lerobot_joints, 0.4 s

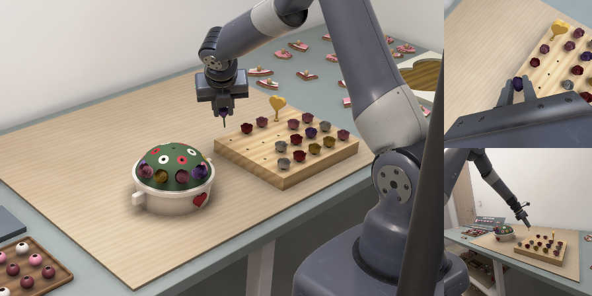R joints 1 44 83 -38 38 64, 616 -95 128, 33 -39 -86, -63 -77 11, 21. Torso joints 530. Base. Camera -461 935 881, 63 -60 -50, -68 -74 3
{"j1.pos": 1.1, "j2.pos": 44.2, "j3.pos": 82.7, "j4.pos": -37.7, "j5.pos": 38.3, "j6.pos": 63.6, "grip.pos": 19, "t1.pos": 530.5, "forward.pos": 0.0, "left.pos": 0.0, "turn_left.pos": 0.0}

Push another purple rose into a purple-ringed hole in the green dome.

{"j1.pos": -12.1, "j2.pos": 44.4, "j3.pos": 75.3, "j4.pos": -39.6, "j5.pos": 57.6, "j6.pos": 60.0, "grip.pos": 14, "t1.pos": 530.4, "forward.pos": 0.0, "left.pos": -0.2, "turn_left.pos": 0.0}
